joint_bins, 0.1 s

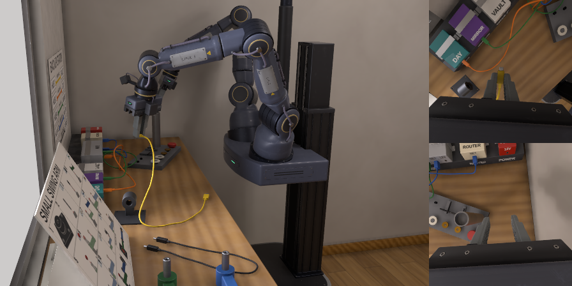R joints 30 -3 14 118 -18 35 -7, 416 -340 200, 44 -1 -90, -2 -100 0, 40. L joints 20 28 25 81 -22 65 -44, 543 246 208, 16 -21 -97, -79 -61 0, 12. Torso joints 430. Base. Camera 646 1603 548, -24 -93 -27, -97 24 1

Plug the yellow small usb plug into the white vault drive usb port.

128 128 128 128 128 128 128 93 115 134 122 117 124 131 155 16 128 128 128 128
